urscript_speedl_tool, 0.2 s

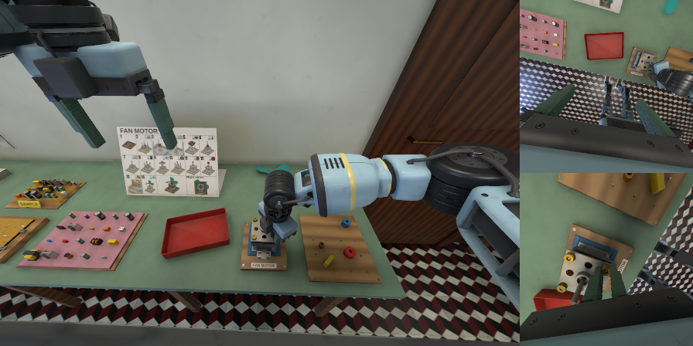R 46 497 263, 1 100 0, 54 -1 -84, 14. L -201 143 238, 0 100 0, 100 0 -3, 110. Base. Head 2 42. Camera 607, 0 67 74, 100 0 0

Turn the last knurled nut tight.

speedl(in_tool([0.000, 0.000, 0.000, -0.01, 0.00, 2.09]), a=5) # right
rq_move(234) # right
speedl(in_tool([0.000, 0.000, 0.000, 0.00, 0.00, 0.00]), a=5) # left
rq_move(0) # left
set_base([0.000, 0.000, 0.00])
set_head([0.00, 0.00])
